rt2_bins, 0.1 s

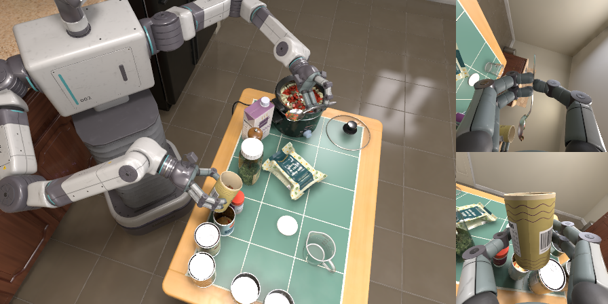R 649 179 218, 70 64 -31, 71 -61 34, 55, tips 0 -37 145, 12 35 146, -12 34 146. L 568 567 283, 99 -4 -13, 14 20 97, 0, tips 0 9 130, 12 -5 130, -12 -5 129. Camera 978 16 999, -47 26 -84, 46 89 1

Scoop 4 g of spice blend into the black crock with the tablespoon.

0 127 128 127 129 128 128 174 128 128 128 128 128 128 128 128 128 125 133 127 128 128 125 255 128 128 128 128 128 128 128 128 128
